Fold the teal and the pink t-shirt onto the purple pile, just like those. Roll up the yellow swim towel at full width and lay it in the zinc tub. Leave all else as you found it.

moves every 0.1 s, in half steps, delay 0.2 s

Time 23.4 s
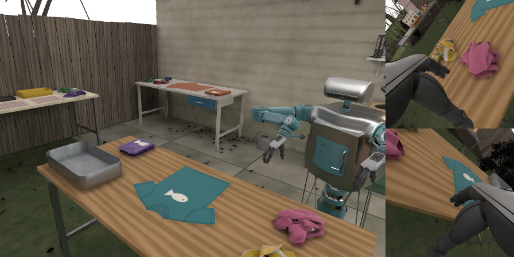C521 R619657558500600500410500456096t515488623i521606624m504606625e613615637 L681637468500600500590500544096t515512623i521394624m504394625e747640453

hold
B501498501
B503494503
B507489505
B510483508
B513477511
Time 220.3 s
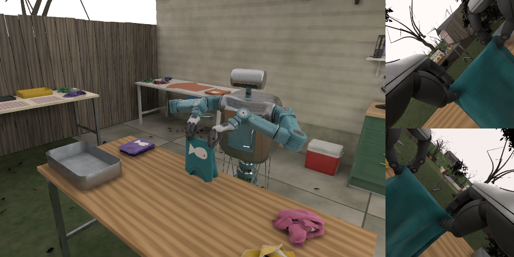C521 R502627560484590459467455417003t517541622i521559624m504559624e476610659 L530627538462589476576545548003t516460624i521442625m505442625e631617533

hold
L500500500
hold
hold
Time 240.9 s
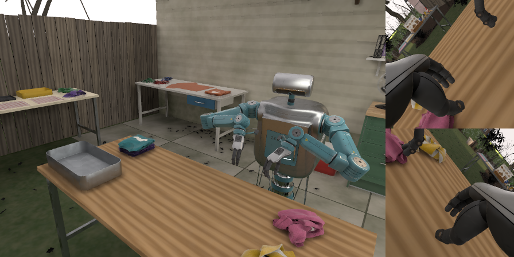C521 R569654540498600495462495408041t515519624i521575625m504575625e537625619 L606654509495600497585505552041t515481624i521425625m504425625e691633486

B503547498
B503543499
B502540499
B502536499
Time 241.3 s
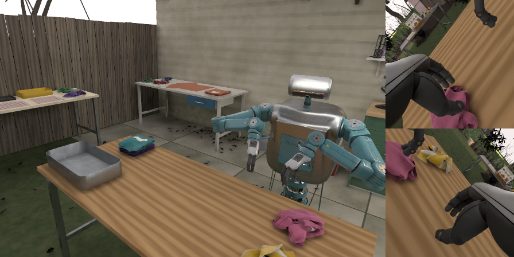C521 R585654526498600495461495408041t515519624i521575625m504575625e552625605 L621654495495600497586505552041t515481624i521425625m504425625e705633472

B502532498
B502528499
B502524499
B501520499
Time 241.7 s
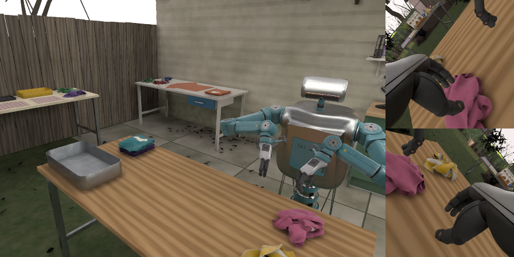C521 R596654515498600495461495408041t515519624i521575625m504575625e563625595 L632654484495600497586505551041t515481624i521425625m504425625e715633462

B501516499
B501512500
B501508500
hold
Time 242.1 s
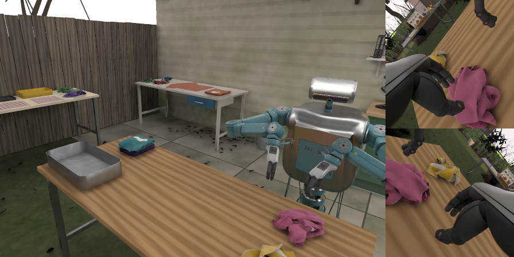C521 R602654510498600495461495408041t515519624i521575625m504575625e568625590 L637654478495600497586505551041t515481624i521425625m504425625e720633456

hold
hold
L495502490500504500500
L487504480501506498500
